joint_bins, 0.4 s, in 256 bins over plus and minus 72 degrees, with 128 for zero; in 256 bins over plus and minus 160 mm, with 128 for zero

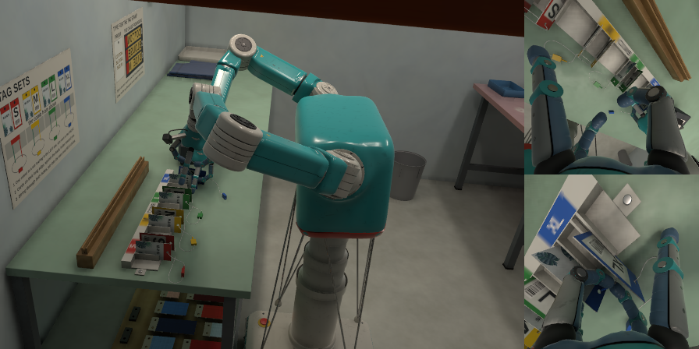R joints 117 39 -112 109 -84 49 87, 447 -74 23, 17 9 -98, -99 -1 -17, 0, tips 0 -5 110, 84 0 118, 0 6 110, -75 0 122. L joints 113 62 -83 116 -74 73 76, 435 126 186, 20 -17 -96, 98 -1 21, 24, tips 0 19 111, 94 0 111, 0 -19 111, -96 0 108. Torso joints 310. Base. Camera 227 1302 788, 0 -89 -46, -100 -5 8

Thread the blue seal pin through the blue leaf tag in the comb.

128 126 129 126 128 128 129 0 128 128 128 128 128 128 128 128 128 128 128 128 128 128 128 128 128 128 128 49 128 128 128 128 128 128 128 128 128 128 128 128 128 128 128 128
